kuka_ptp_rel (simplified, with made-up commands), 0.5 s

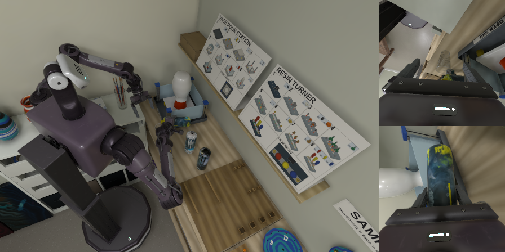R joints -3 43 -30 122 3 -46 -56, 530 -159 136, 83 16 -53, -49 -24 -84, 65. L joints 101 32 -115 93 -48 30 -123, 481 30 162, -18 -47 -86, 97 -22 -8, 110. Torso joints 825. Base. Camera -219 -591 1174, 58 25 -78, 50 -86 9

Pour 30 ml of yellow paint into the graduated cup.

R: PTP_REL {A1 -0.02, A2 0.24, A3 -2.19, A4 -0.42, A5 4.95, A6 1.23, A7 -3.92}
R: GRIP(55.3)
